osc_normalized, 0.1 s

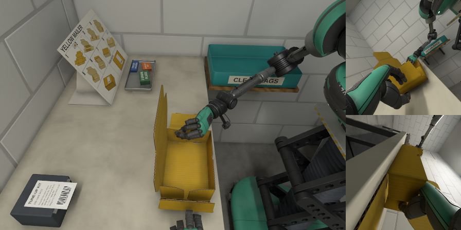R 535 -62 54, 93 9 -35, -3 98 19, 0, tips 15 39 123, 21 50 124, 6 51 125, -10 43 56, -22 41 51. L 498 267 70, 2 -67 -74, -3 74 -67, 30, tips 15 -24 124, 23 -69 125, 6 -70 125, -10 -40 66, -22 -39 59. Base. Camera 545 483 670, 2 -72 -69, -100 -4 2

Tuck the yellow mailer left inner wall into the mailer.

[0.000, 0.000, 0.000, 0.000, 0.000, 0.000, 1.00, -0.009, -0.009, 0.007, 0.000, 0.000, 0.000, 0.000, 0.000, 0.000, 0.000, 0.000, 0.000, 0.000, 0.000, 0.000, 0.001, -0.067, 0.017, 0.000, 0.000, 0.000, 0.37, 0.000, 0.000, 0.000, 0.000, 0.000, 0.000, 0.000, 0.000, 0.000, 0.000, 0.000, 0.000, 0.000, 0.000, 0.000, 0.000, 0.000, 0.000]
